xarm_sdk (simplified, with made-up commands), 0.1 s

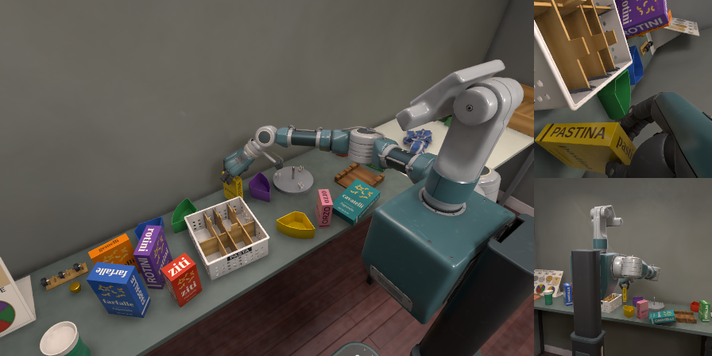R 716 95 138, 49 8 -87, -16 99 0, 24, tips 15 25 124, 24 64 126, 7 64 125, -10 43 56, -22 42 51. Base. Camera -117 509 921, 63 -43 -65, -57 -82 -1
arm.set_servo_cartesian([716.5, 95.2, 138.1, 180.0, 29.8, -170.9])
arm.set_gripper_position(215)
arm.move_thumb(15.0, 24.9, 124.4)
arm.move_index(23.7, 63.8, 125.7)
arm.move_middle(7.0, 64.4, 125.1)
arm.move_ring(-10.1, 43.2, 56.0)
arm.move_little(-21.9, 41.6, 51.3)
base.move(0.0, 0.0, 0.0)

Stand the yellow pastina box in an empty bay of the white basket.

arm.set_servo_cartesian([716.3, 95.3, 143.4, 180.0, 29.8, -170.9])
arm.set_gripper_position(82)
arm.move_thumb(16.9, 41.3, 120.4)
arm.move_index(22.8, 54.3, 123.0)
arm.move_middle(6.4, 57.5, 122.4)
arm.move_ring(-10.3, 43.5, 55.7)
arm.move_little(-21.1, 40.7, 52.1)
base.move(0.0, -0.1, 0.0)
